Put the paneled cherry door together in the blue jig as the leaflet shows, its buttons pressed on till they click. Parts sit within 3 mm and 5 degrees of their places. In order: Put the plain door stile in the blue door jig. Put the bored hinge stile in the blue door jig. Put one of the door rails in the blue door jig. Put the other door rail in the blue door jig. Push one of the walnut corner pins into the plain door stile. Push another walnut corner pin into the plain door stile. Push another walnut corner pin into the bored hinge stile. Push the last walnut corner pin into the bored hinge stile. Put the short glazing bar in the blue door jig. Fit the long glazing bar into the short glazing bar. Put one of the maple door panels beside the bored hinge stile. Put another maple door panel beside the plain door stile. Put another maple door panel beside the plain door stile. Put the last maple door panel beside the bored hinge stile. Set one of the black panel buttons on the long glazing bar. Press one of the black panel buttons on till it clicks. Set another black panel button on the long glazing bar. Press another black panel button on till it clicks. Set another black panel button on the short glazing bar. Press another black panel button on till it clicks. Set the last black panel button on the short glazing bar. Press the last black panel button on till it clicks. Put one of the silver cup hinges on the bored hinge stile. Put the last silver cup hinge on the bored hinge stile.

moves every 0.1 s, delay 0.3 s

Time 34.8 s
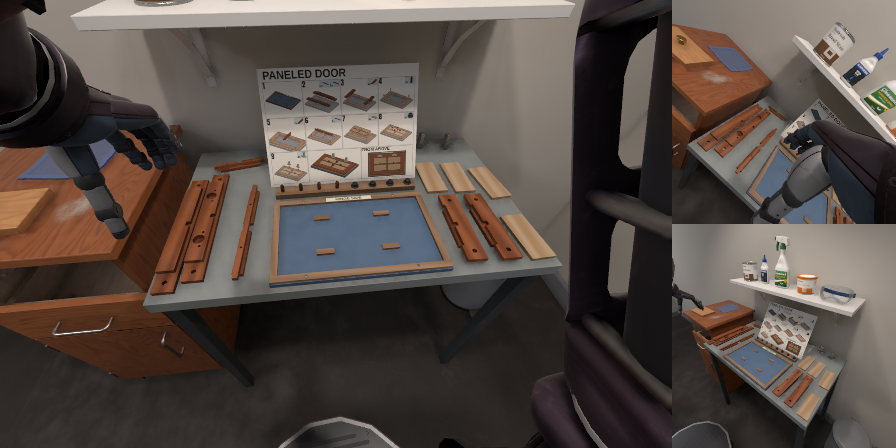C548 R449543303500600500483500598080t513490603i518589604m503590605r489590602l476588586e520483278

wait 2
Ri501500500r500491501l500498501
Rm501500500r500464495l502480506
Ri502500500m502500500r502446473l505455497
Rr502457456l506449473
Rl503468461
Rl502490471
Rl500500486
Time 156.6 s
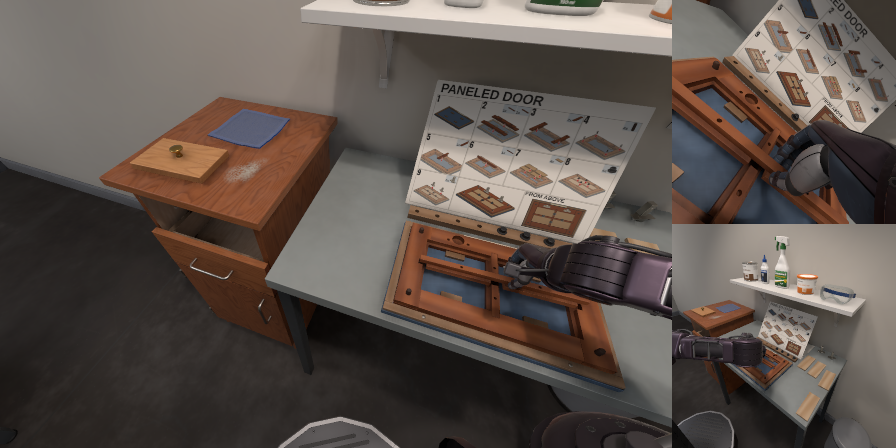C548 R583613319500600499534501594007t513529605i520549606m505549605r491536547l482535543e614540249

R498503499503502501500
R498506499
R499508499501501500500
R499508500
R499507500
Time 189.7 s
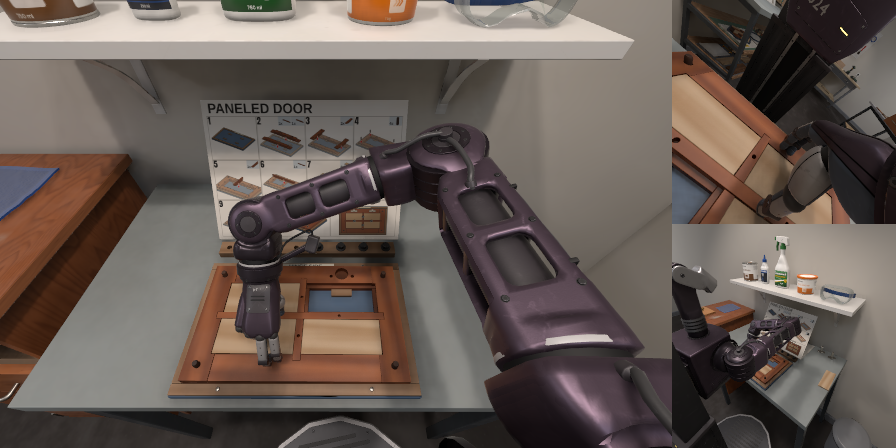C548 R474613293502600500499500400064t512500605i520577606m505577605r492534548l482535543e533549320

R500475499500500501500t501499500i500501500m500501500r500500502l501499503e505482499
R500480499r500500502e503484499
R499487499i500501500m500501500e501488499
Rr500500502l500500501
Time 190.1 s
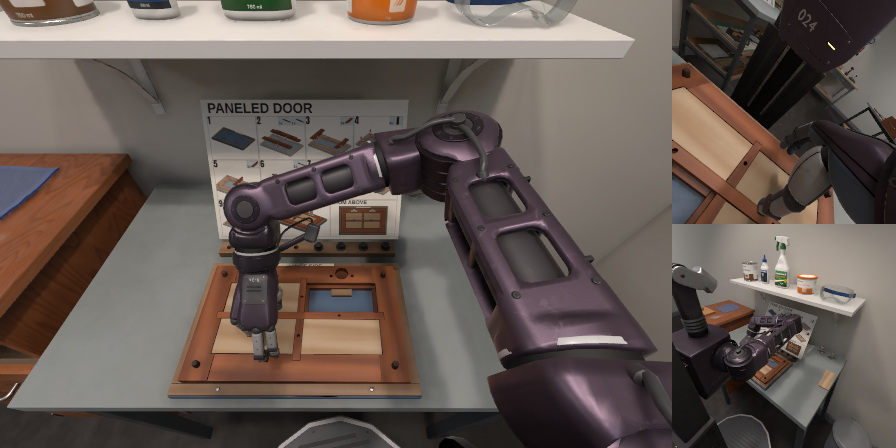C548 R474604293501600500499500400064t512501605i520577606m505577605r492534553l482533548e534543320

Rr500500501
hold
hold
hold
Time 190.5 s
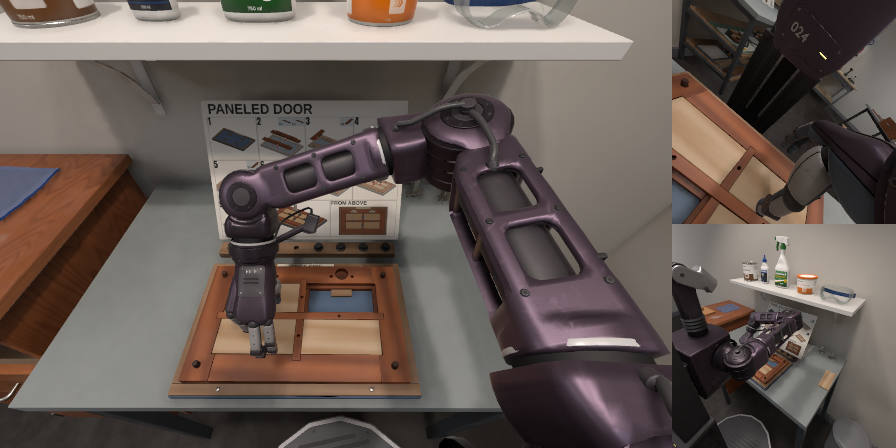C548 R474601293500600500499500400065t513500605i520578606m505578605r492534555l482533550e534540320

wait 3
R499498498
R499493498e500492500
R499485499e500484500
R500477499e501477500
R500472499e501474500
R500470499e501472500
R499472499e501473500
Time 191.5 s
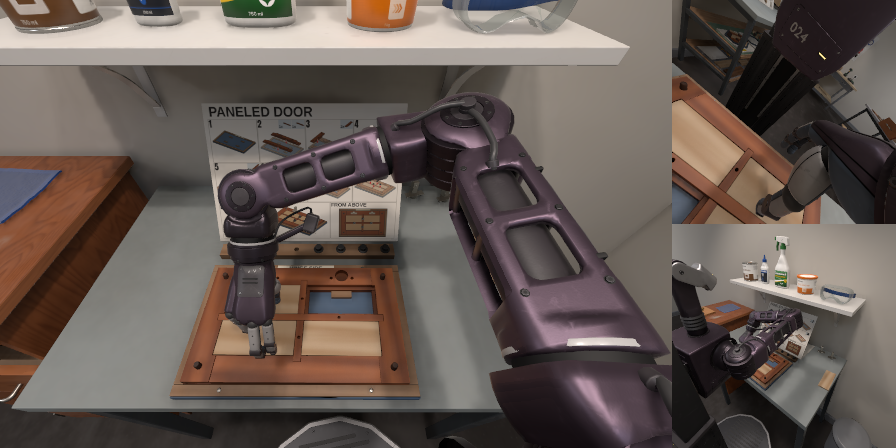C548 R474601293500600500499500400065t513500605i520578606m505578605r492534555l482533550e534539320

R499473499e500474500
R499475499e500475500
R499475499e500476500
R499477499e500476500
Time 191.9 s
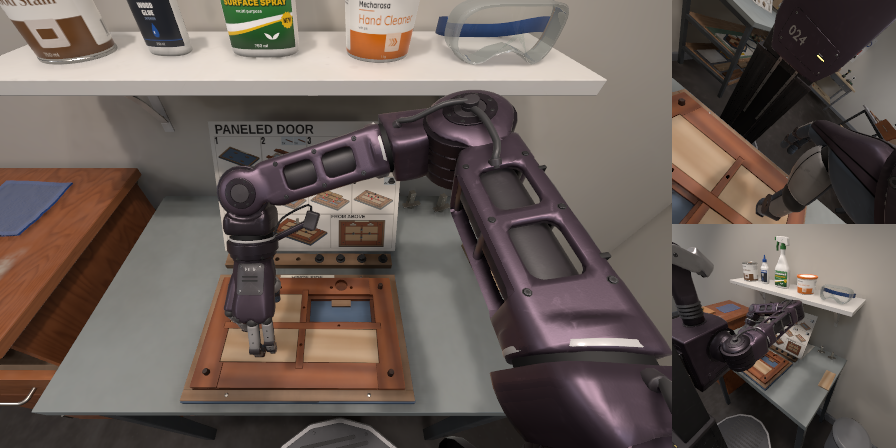C548 R474600293500600500499500400065t513500605i520578606m505578605r492534555l482533550e535539320

R499479499e500477500
R500485499e499481501
hold
hold
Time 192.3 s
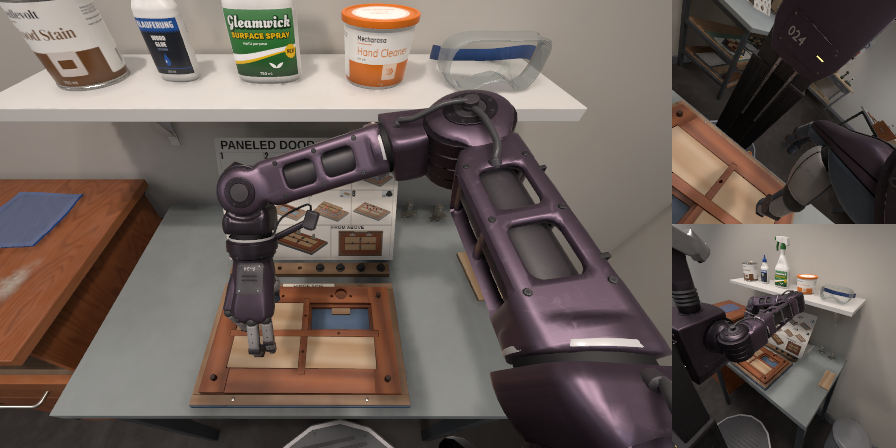C548 R474600293500600500499500400065t513500605i520578606m505578605r492534555l482533550e534538320

R499500499
hold
hold
hold
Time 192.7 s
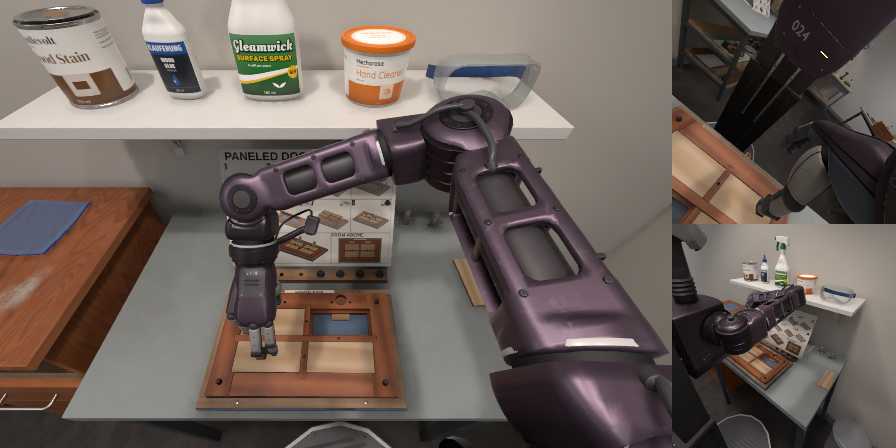C548 R474602293501600500499500400065t513500605i520578606m505578605r492534555l482533550e534541320

R507502502501503500500
R517506505501506500500
R531511510500511500500
R540514512500515501500e549506496
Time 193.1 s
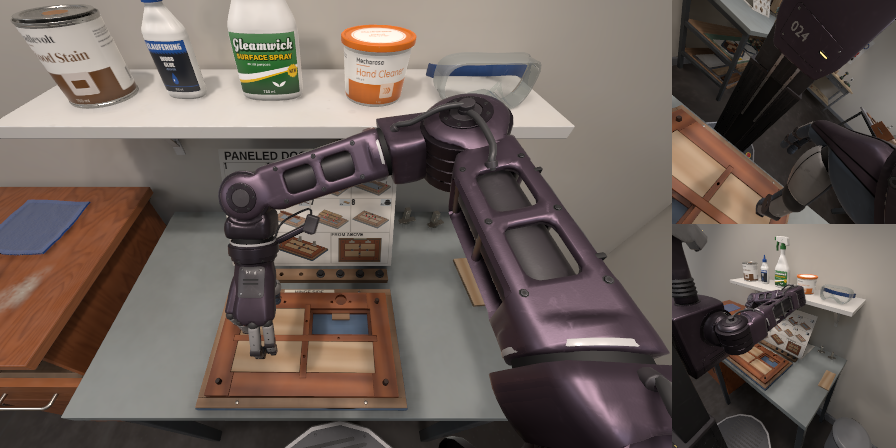C548 R475602293501600500498500400065t513500605i520578606m505578605r492534555l482533550e535540320

R548517515500518500500e559504491
R551518516500519500500e562507486
R551518516500519500500e559508482
R551519516500520500500e558510477
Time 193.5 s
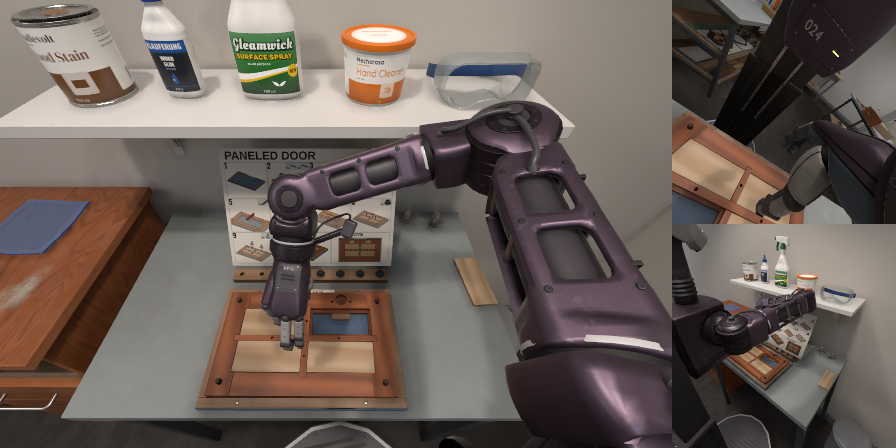C548 R489607298500600500479500402065t513500605i520578606m505578605r492534555l482533550e553542318

R551519516500520499500e552510474
R551519516500519499500e549509471
R552518517500519499500e546510468
R551518516500519500500e541509467
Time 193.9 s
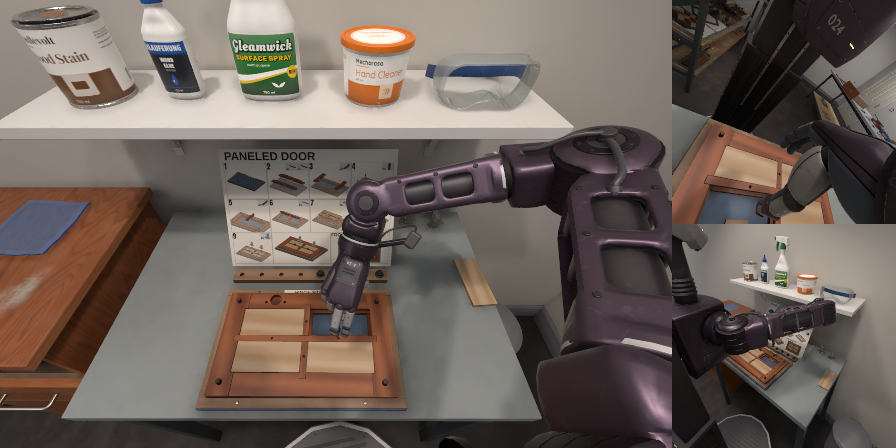C548 R507614304499600500457500410065t513500605i520578606m505578605r492534555l482533550e571545312

R552519517500520499500e537509467
R551518517500519499500e530507469
R551519517500519499500e525508471
R551519516501519499500e521508473
